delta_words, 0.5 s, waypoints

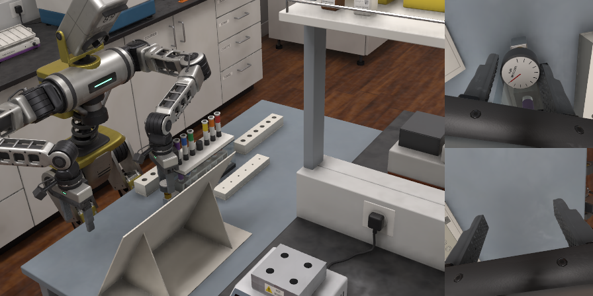R -452 950 1265, 0 100 0, -79 0 61, 80. L -235 988 1473, 0 100 0, -50 0 87, 49. Base. Camera 1071, -3 51 86, 100 7 0

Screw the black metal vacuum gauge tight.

R right 0 tipaway 0 open 1 L left 1 away 1 ccw 63 B500500500
